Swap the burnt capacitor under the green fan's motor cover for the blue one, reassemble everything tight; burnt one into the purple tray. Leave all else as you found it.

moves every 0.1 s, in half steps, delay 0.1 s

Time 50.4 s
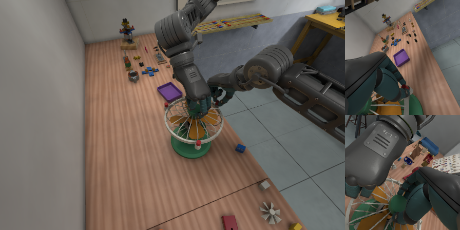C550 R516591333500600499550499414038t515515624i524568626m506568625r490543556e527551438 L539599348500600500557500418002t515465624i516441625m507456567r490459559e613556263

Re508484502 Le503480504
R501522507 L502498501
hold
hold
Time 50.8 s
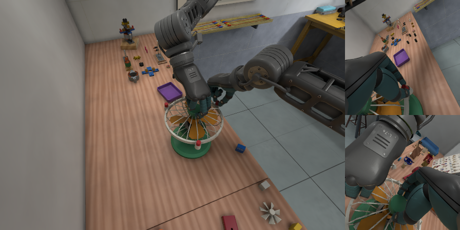C550 R516591333500600499550499414038t515515624i524568626m506568625r490543556e528547438 L539599348500600500557500418002t515466625i516441625m507456568r490459560e614552264

hold
L499500502i501503499
Lt500499500i500501500
L499498502t500501500i500499500
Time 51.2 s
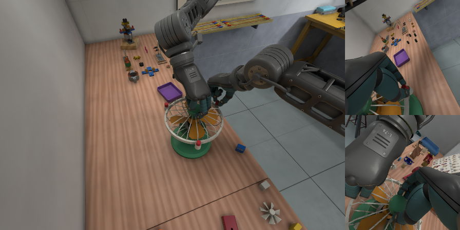C550 R516591333500600499550499414038t514515624i524568626m506568625r490543556e528547438 L539599348500600500557500418002t515466625i516441625m507456568r490459560e614552264

L500494500t500503500i499497500
L502482501t500505500i499495500
L503470499t500509500i499492500m500500502r500501502
L505452494500496500500t500507500m500501504r500501504
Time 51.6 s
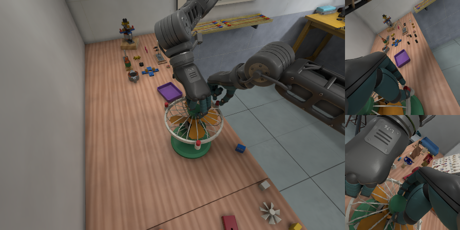C550 R516591333500600499550499413038t515515624i524568626m506568625r490543556e528547438 L539595348500600500557500418010t515471625i515436626m507456568r490459560e613551263

L512442481501490498500t500504500m499501505r500501505
L529452439501468498500
L543470396500446500500r500500502
L531486374498428499500m500499501
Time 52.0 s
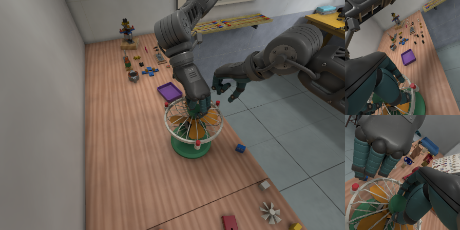C550 R516591333500600499550499413038t515515624i524568626m506568625r490543556e528547438 L542586340501600501569500428016t515475625i515432626m506457573r490460565e617549259

L497492379498420499500
L447500394500416500500
L412510409500416500500m500500501
L391526437500428500500
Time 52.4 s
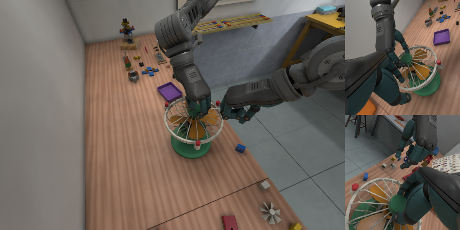C550 R516591333500600499550499413038t515515624i524568626m506567625r490543556e528547438 L539585316501600500597499475016t515475625i515432626m506456573r490460566e634543253

L398534463500446500500
L434526484500470500500
L473510495497488501500
L497504501
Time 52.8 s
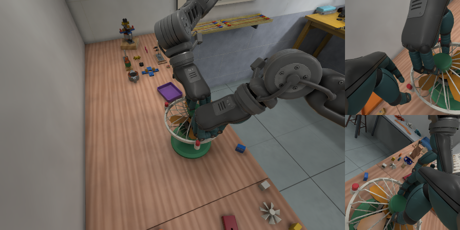C550 R516591333500600499550499413038t515515624i524568626m506567625r490543556e528547438 L522590309501600501600499508016t515475625i515432626m506457574r490460566e625553265

R501522507
L501502503
hold
Re504508502 L502498501e498506499
Re501518503 L502498501e495518497
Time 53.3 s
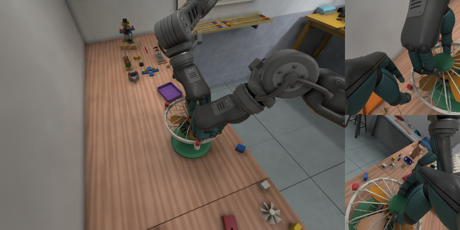C550 R516591333500600499550499413038t515515624i524568626m506567625r490543556e528547438 L522590309501600500600499508016t515475625i515432626m506457574r490460566e624553266

Re496526503 Le493528496
Re494530503 Le488534496
Re494532503 Le488536496
Re495532502 Le488534496
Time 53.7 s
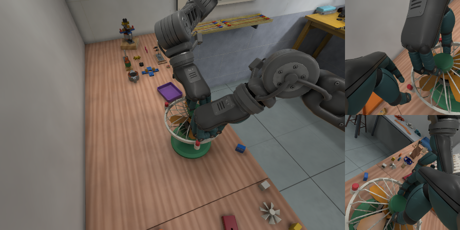C550 R516591333500600498550499413038t515515624i524568626m506567625r490543556e526553438 L522590309501600500600499508016t515475625i515432626m506457574r490460566e623560265

Re495528502 L502502501e488530496
Re496522503 Le492524498
R501524507 L502502501
hold
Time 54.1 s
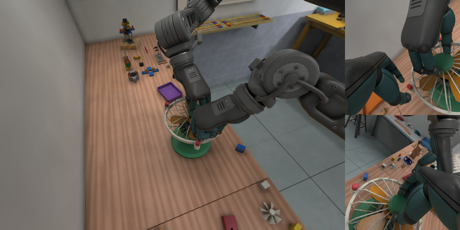C550 R516591333500600498550499413038t515515624i524568626m506567625r490543556e525557438 L522590309501600500600499508016t515475625i515432626m506457574r490460566e621565264

hold
hold
hold
L487514500
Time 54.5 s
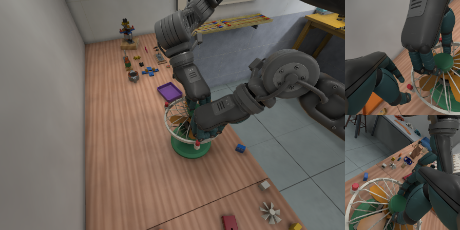C550 R516591333500600498550499413038t515515624i524568626m506567625r490543556e525557438 L522590309501600500600499508016t515475625i515432626m506457574r490460566e621565264

L476528499
L478532500
L491530500
L497528501
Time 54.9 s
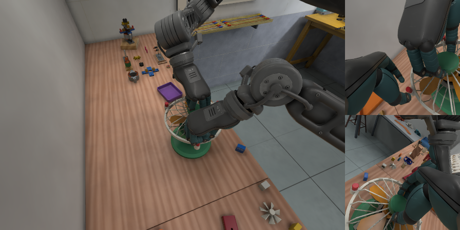C550 R516591333500600498550499413038t515515624i524568626m506567625r490543556e525557438 L518595308501600500600499508016t515475625i515432626m506457574r490460566e619565266

L502528501
hold
L502508501
hold
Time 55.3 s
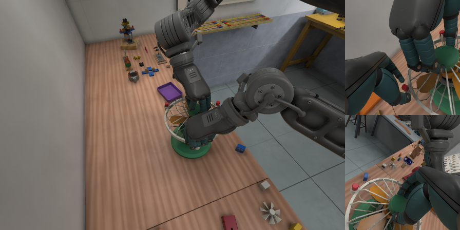C550 R516591333500600498550499413038t515515624i524568626m506567625r490543556e525557438 L518599308501600500600499508016t515475625i515432626m506457574r490460566e620566266

L502500501
Lt500494500i500506500
hold
Lt500494500i501506500
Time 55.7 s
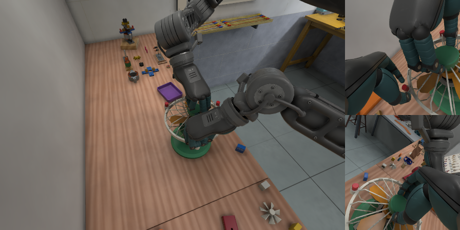C550 R516591333500600498550499413038t515515624i524568626m506567625r490543556e525557438 L518599308501600500600499508012t515473625i515434626m506457574r490460566e620566266

Lt500494500i501506500
Lt500495500i501506500
Lt500494500i501506500
Lt500498499i500502499
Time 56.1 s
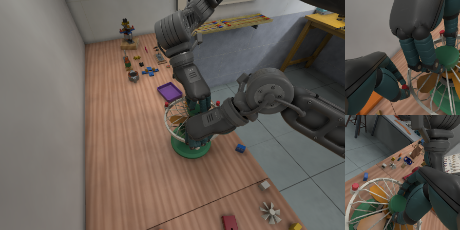C550 R516591333500600498550499413038t515515624i524568626m506567625r490543556e525557438 L518599308501600500600499508003t515466625i516441626m506456574r490460566e620566266

Lt500490496i501510496m500500499r500500499
Lt502482493i503518493m500500497r500500497
Lt502476490i504523490
Lt502477491m500500497r500500497
Lm500500497r500500497
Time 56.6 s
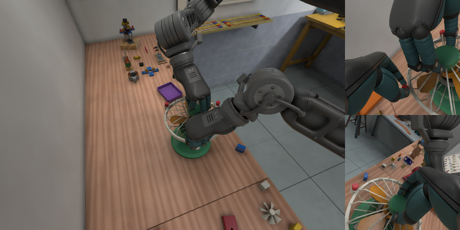C550 R516591333500600498550499413038t515515624i524568626m506567625r490543556e525557438 L518599308501600500600499508000t515464624i518442626m506456571r490460563e620566266

Lt502481493i502519492m500500497
L501494503t501488496i500512495m500500497r500500497
L501490503t501489497i499511496m500500497r500499497
L501486503t501487496i498514495m500500497
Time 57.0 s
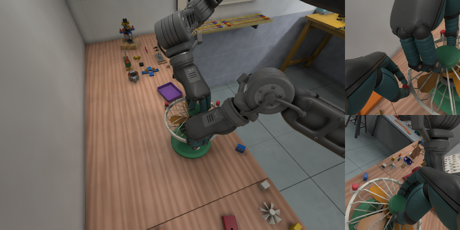C550 R516591333500600498550499413038t515515624i524568626m506567625r490543556e525557438 L518599308501600500600500508001t515465624i519442626m506456568r490460560e620566266

L502488501t502490497i500511496m500500497r500499498
Lm500500497r500499498
hold
Lt503488496m500499498r500499499
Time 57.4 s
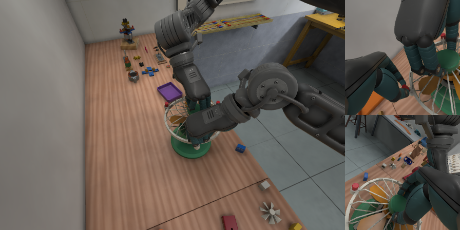C550 R516591333500600498550499413038t515515624i524568626m506567625r490543556e525557438 L518596308501600500600499508001t515465624i516442625m506456564r490458556e620566266

L502500501i502511496r500499499
Lt503487496i502512496
hold
L502502501t502489496i502511496
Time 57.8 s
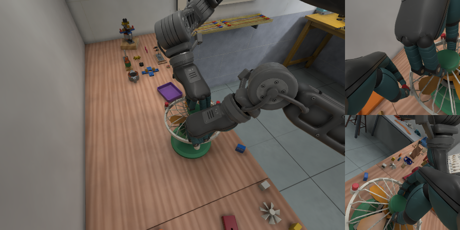C550 R516591333500600498550499413038t515515624i524568626m506567625r490543556e525557438 L518596308501600500600499508002t515465624i516442625m506455563r490457556e620566266

L502502501503500499500t502490497i502510497
L502508501t501491497i501509497
L502514501
L502514501t502492498
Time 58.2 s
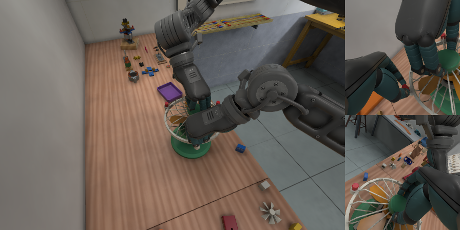C550 R516591333500600498550499413038t515515624i524568626m506567625r490543556e525557438 L518597308501600501600499508002t516465624i516442626m506455563r490457556e620566266

Li501508497
hold
Lt501491498r500500501
hold
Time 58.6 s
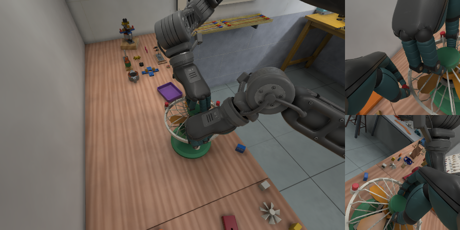C550 R516591333500600498550499413038t515515624i524568626m506567625r490543556e525557438 L518598308501600501600499508002t517466624i516442625m506455563r490457556e620566266

Rt502526495i498486496m500490496 Lt500496499i501504499
Rt501524496i498487497m500491497 L501502503500498500500t500501500i500501500r500500499
Rt501522496i499488497 Lt500503500i500498500r500500499
Rt501521496m500492497 L502500501t500504500i499496500
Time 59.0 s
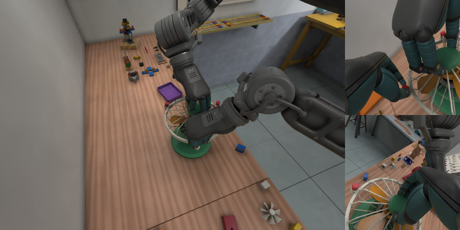C550 R516591333500600499550499413038t515515624i524568625m506567625r490543556e525557438 L518599308501600501600499509004t517467625i516441626m506455563r490457556e620566266

Ri499489497 L502492501t500509500i499490500m500500502r500501502
Rt501520497 L502482501t499507500m500500504r500502506
Rm499493498 L501470498504502500500m500501504r500502508
Rt501519497 L502460492511504501500i500498500m500501507r500502506
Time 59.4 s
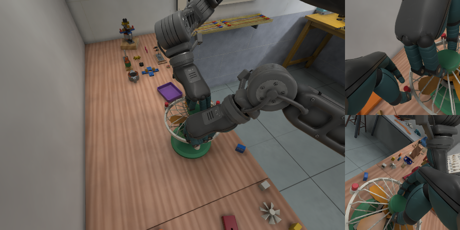C550 R516591333500600499550499413038t515514624i524568625m507567625r490543556e525557437 L518596308501600501600499509016t516475625i515432626m507455566r490459559e620566266

L504466479527510500500m500500504r500501505
Ri498490498 L504486466547518500500m500499504r500500503
L504502453562520498500m500500502e546472459
L503510447566520498500m500500502e539494491
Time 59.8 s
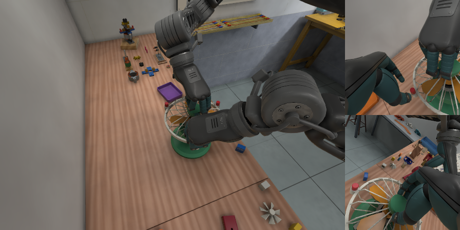C550 R516591333500600499550499413039t515514624i524568625m506567625r490543556e525557437 L518591304502597524600498500017t516475625i515431626m507456571r490460565e623562260

R503516508 L500514453563518496500m500500502e519506507
R503504508 L501514462554516496500e501504507
R501484507 L499508475538512497500m500500502
R500460504 L500504491519506498500
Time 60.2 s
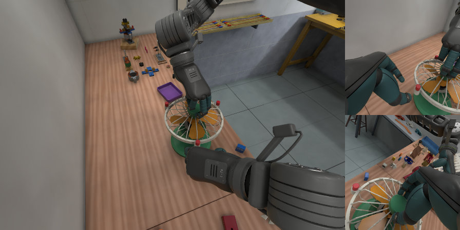C550 R516590334500600500550500413039t515515624i524569626m506568625r490543556e525557438 L519593295509578562599499486017t516476625i515431626m507456573r490460566e627561259

R490436511
R475422526501502498500
R455434549502506496500 L500502500500500500500
R433466573503508495500
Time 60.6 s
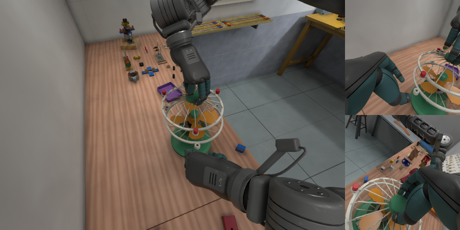C550 R513578337500600500549500413039t515515624i524569626m506568625r490543556e521554438 L519592295510576564599499485017t516476625i515431626m507456574r490460566e627561260

R416494589503508495500
R410508595503510495500
R411512594503510495500 L500500500
R411520594503508495500
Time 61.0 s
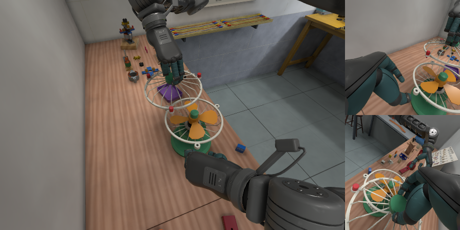C550 R496576355504600502543500410039t515515624i524569626m506568625r490543556e520548450 L519593296510576564599500485017t516476625i515431626m507456574r490460566e627561260

R412532592503508495500
R416544589505508496500
R423558584504508497500
R429574576502508496500
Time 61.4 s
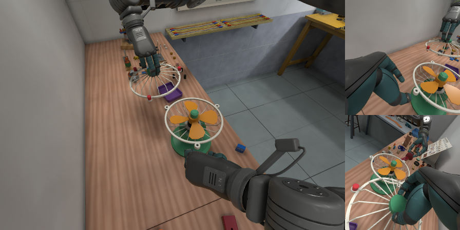C550 R476585376508600504537500407039t515515624i524569626m506568625r490543556e521544459 L519593296510576564599500485017t516476625i515431626m507456574r490460566e627561260

R436588568502508496500
R437592564502508496500
R439594561503506499500
R445594559503506499500
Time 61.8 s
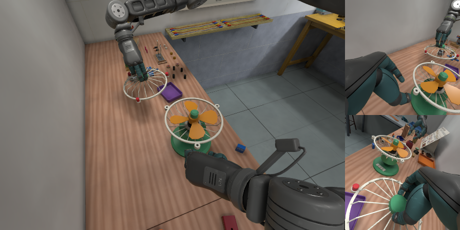C550 R463604390512599504532500405039t515515624i524569626m506568625r490543556e521546456 L519593296510576564599499485017t516476625i515431626m507456574r490460566e627561260

R456590545501504498500
R476580524
R493562505502500501500
R500540500
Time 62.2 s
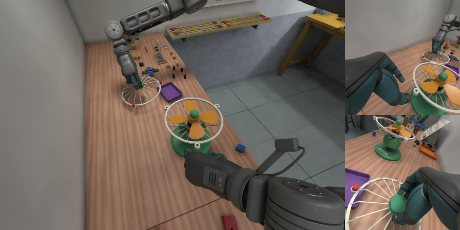C550 R458619396513599504531500405039t515515624i524569626m506568625r490543556e519547449 L518593296510576564599500485017t516476625i515431626m507456574r490460566e627561260

R500524500
R499516502
R500514500
hold
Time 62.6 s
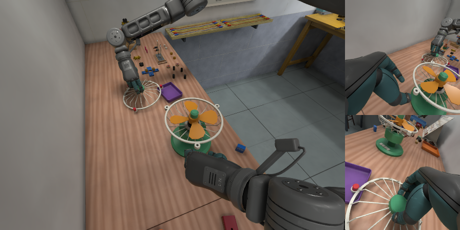C550 R458624396513599505531501405039t515515624i524569626m506568625r490543556e519548446 L519593296510576564599499485017t516476625i515431626m507456574r490460566e627561260

hold
L500500500
hold
Rt501510499i499494499m500496499 L503502511
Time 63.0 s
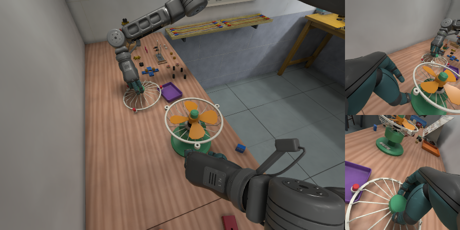C550 R458625396512599505531501405039t515515624i524569626m506568625r490543556e519549446 L519593296510576564599499485017t516476625i515431626m507456574r490460566e627561260

Rt500501500i500499500m500499500 L507504535
Rt500498500i500502500m500502500 L509514552
Rt500496500i500504500m500504500 L510526550500498500500
R500494500t500493500i500513500m500513500r500499502 L507528535
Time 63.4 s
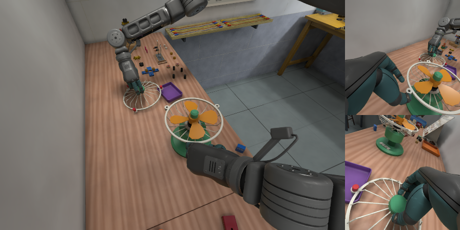C550 R458625396512599505531501405043t515512624i524571626m506570625r490543556e519549446 L520595304510576564599499486017t516476625i515431626m507456574r490460566e628563262

R500482500m500513500r500499505 L502516517
R501468498500502500500t500499500i500508500m500509500r500497506
R504454493500506500500t500504500r500498506
R519448481499518502500m501500500r500499505
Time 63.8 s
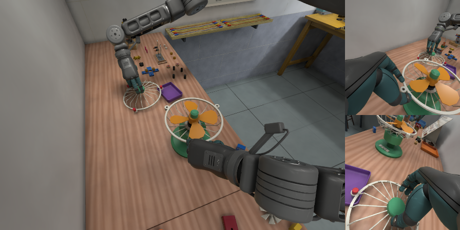C550 R458620396512599505530501405059t515508624i524582626m506582626r490541561e519548448 L520597306509576564599499486017t516476625i515431626m507456574r490460566e629564264

R538448461499538502500r500500504
R560452445499556502500t500502500e560506580
R572454431500566504500
R575452424500572504500e561506561
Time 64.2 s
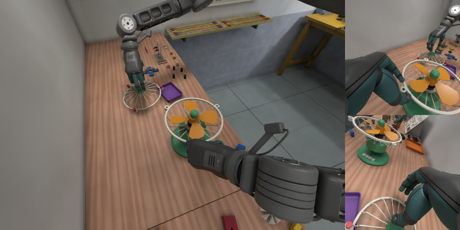C550 R466609388511599502501502400055t515512624i524582626m507582626r490540566e527549460 L520597306509576564599499486017t516476625i515431626m507456574r490460566e629564264

R576452422498572504500e558518537
R576452422498570504500e553528511
R577452421500572504500e550544485
R578454419503576504500e550562451
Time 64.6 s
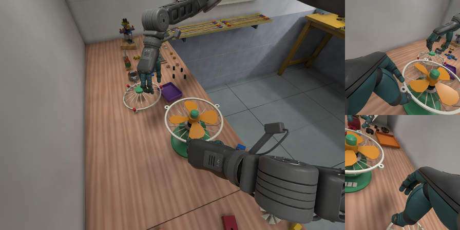C550 R484598370506600497447501415055t515512624i524582626m507582626r490540566e541554468 L520597306509576564599499486017t516476625i515431626m507456574r490460566e629564264

R579458417503578504500e553576419
R578462419503578504500e552578392
R575468420504578505500
R576474418505578503500
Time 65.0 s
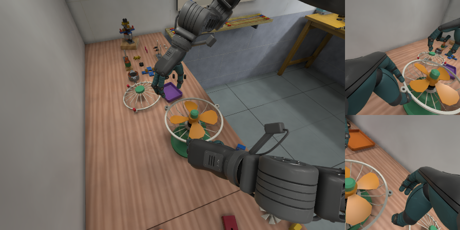C550 R498591356502600496414500450055t515512624i524582626m507582626r490540566e550566455 L520597306509576564599499486017t516476625i515431626m507456574r490460566e629564264

R576480418506578501500
R577486421506576501500
R567496431506566501500
R554506444506552501500
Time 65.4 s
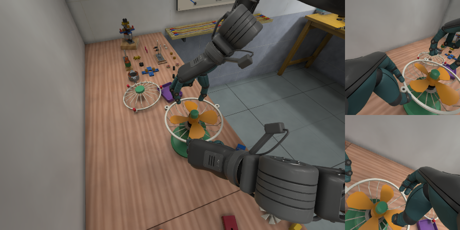C550 R515588338500600499400500507055t515512624i524582626m507582626r490540566e562576418 L520597306509576564599499486017t516476625i515431626m507456574r490460566e629564264

R531508466504530500500
hold
hold
R499500502
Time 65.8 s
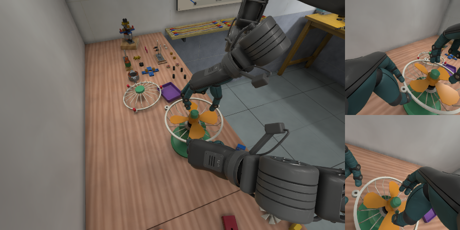C550 R519589334500600501402499520055t515512624i524582626m507582626r490540566e565575410 L520597306509576564599499486017t516476625i515431626m507456574r490460566e629564264

R500502500t500505500i500496500m500495500 L500502500
R489510503500500500500t500501500i500499500m500499500e490500506 L493514501
R477520506t500506499i500498499m500497499r500500499 L485528503
R477526506t500504500i500494500m500495500r500500501 L487532504
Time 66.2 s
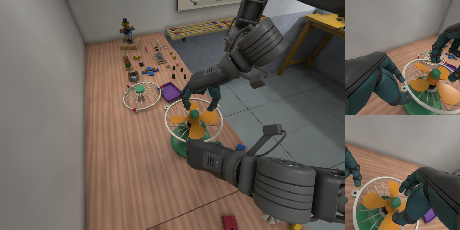C550 R517591334500600501402500520050t515515624i524580626m507579625r490540566e564575411 L519600306509576564599499486017t516476625i515431626m507456574r490460566e627565265

R489528503t500504500i500494500 L495532502
R502530501t500503500i500495500m500495500r500500501 L501522498
R503528499t500504500i500496500m500496500
R500518500
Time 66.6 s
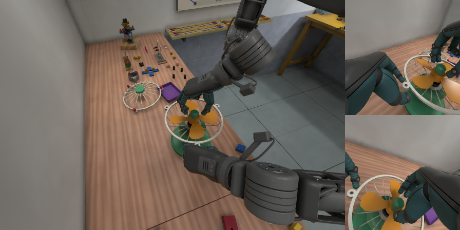C550 R516596335500600501402500520040t515519624i524574626m507574625r490540566e564576413 L518605306509576564599499486017t516476625i515431626m507456574r490460566e627566266

Rt500503500i500496500r500500499
R500502500i500499500
hold
Lt499494500i500505500
Li500506500
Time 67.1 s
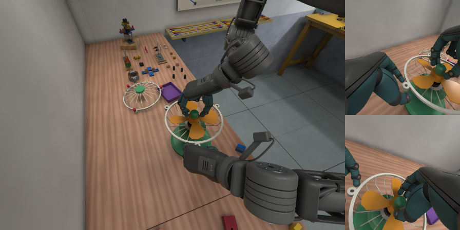C550 R516597335500600501402499520034t515522624i524571626m507572625r490540566e565576414 L518605306509576564599499486017t516475625i515431626m507456574r490460566e627566266

Rr500500501 L499500502t499494500i500506500
L500500504t500495500i500506500
L499500506t500495500i500506500
Lt500495500i500502500
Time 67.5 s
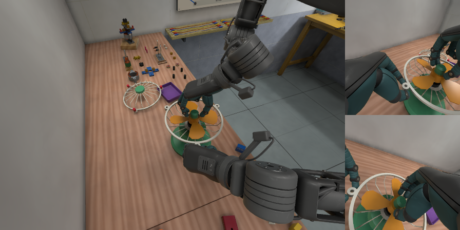C550 R516597335500600501402499520034t515522624i524571626m507572625r490540566e565576414 L518605307509576564599500486006t515468625i515438626m507456574r490460566e627566266

L501500503t500498499i500503499
Lt501493497i501509497m500500499
Lt502487495i503515495m500500497r500500497
Rt500504500i500494500m500495500 Lt502482494i503519493
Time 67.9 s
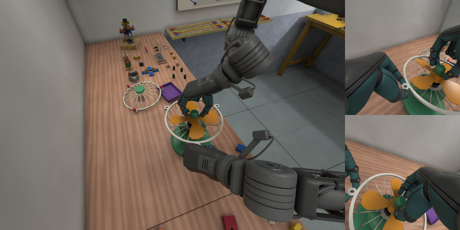C550 R516597335500600501402499520034t515522624i524571626m507572625r490540566e565576414 L518605307509576564599499486004t515467624i515440626m507456574r490460566e627566266

Lm500500497r500500497
Rt500504500i500493500m500495500 Lm500500497r500500497
Rt500504500i500493500m500495500 Lt503483494m500500497
R500500500500498500500i500493500m500495500 Lm500500497r500500497
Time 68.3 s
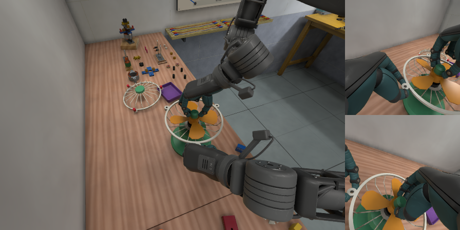C550 R516597335500600501402499520023t515527624i524564626m507566625r490540566e565576414 L518605307509576564599499486003t514466624i516441625m507456569r490460561e627566266

R500500500500494500500t500504500i500498499m500495500
R500500500500490500500t500501500i499496499m500499500 Lm500500497r500499497
R500500500500478500500t501511497i498492497m499495497r500500498
R500500500500460500500t502522493i498486496m499490495r500500497
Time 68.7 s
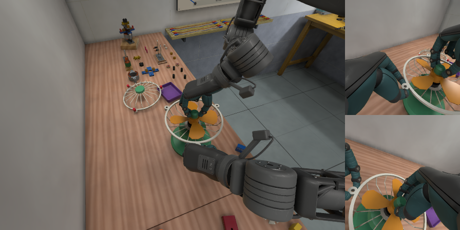C550 R516597335500600501401499515021t515527625i524563626m507563626r490540566e565576415 L518605307509576564599499486003t514466624i516440625m507456567r490459558e627566266

R500500500500428500500e461494575 Lm500500497r500499498
R500500500500396500500t500523492i498486495r500500497
R500500500498378499500t500525491i497485495m500490496r500500497
R500500500499376497500t501527490i497484494m500489495e412458601
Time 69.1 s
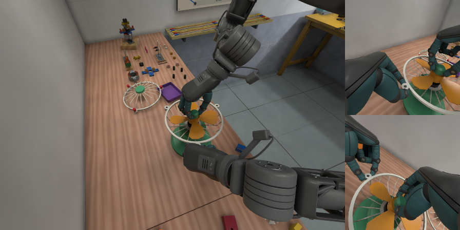C550 R516597335499600501409499459018t516529624i525561626m506562625r490540563e557575428 L518605307509576564599500486003t514466624i516440625m507456564r490458556e627566266

R500500500501376498500t503529488i496483493m500487494r500500497
R499500502500376500500
R499500502498380499500i496484494r500501497
R499500502499384497500r500501497
